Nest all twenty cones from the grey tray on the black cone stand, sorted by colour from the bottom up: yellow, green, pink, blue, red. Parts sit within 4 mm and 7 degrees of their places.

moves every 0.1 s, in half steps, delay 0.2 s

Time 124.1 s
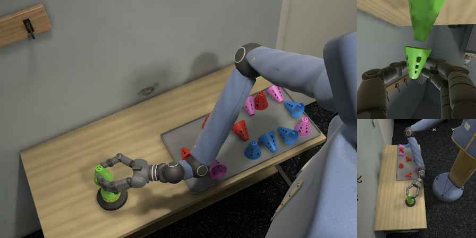C553 R404842447401509509491507401038t500466676i515532678m485522678e544768506

R500500498
hold
hold
hold
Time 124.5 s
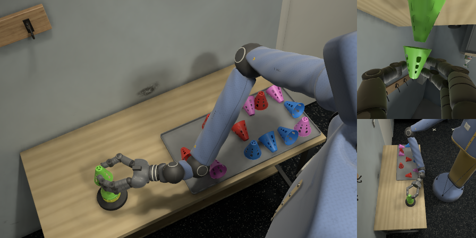C553 R404843447401509509491507401038t500466676i515532678m485522678e544768506

R505518494
R509540493
R509560493e499536474
R505566494e493536469
R503558494e495534471
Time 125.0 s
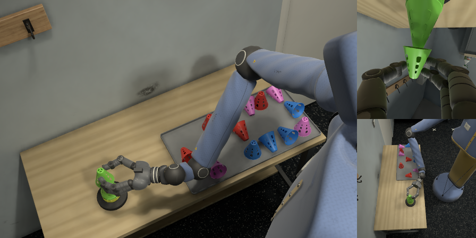C553 R405847446401509509492507401038t500466676i515532678m485522678e544771504

R502544498e500528478
R502532498e500520482
R502526498e499516486
R502516496
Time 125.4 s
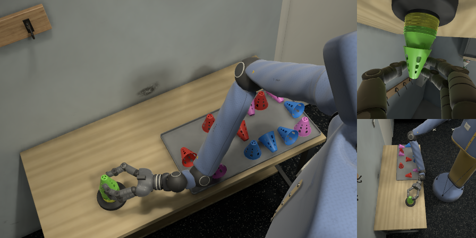C553 R405859446401509509492507401038t500466676i515532678m485522678e543778498

hold
hold
hold
Rt500507499i500494498m500495499
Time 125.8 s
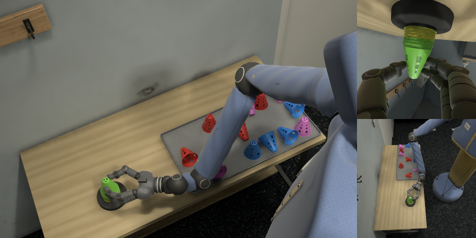C553 R406864446401509509492507401039t500466676i515532678m485522678e543780496

Rt500502500i500498500m500498500
Rt500499500i500501500m500501500
R500496498t500498500i500502500m500502500
Rt500497500i500503500m500503500
